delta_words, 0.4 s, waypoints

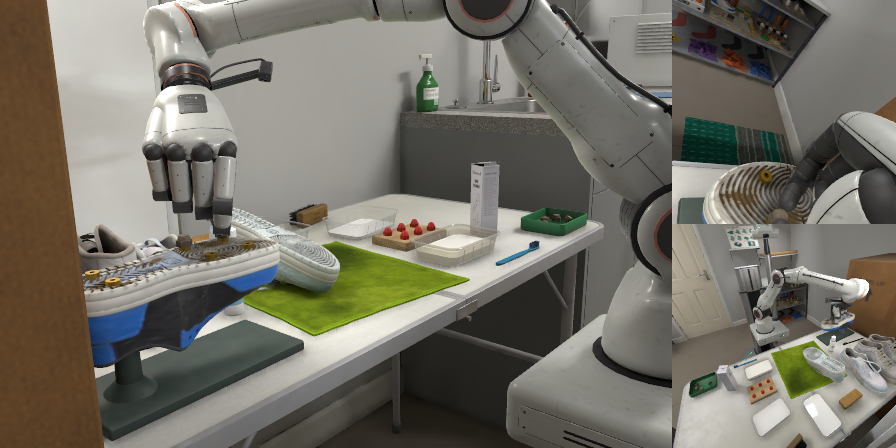R -155 214 806, 2 100 -4, 25 -4 -97, 2, tips 25 49 155, 26 80 157, 9 64 90, -14 61 80, -31 60 72. Base. Camera 1072, -1 24 97, 100 3 0

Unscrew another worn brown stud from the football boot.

R up 5 away 3 cw 34 open 7t500496500i499508500m500499506r500498505l501499504 B500500500
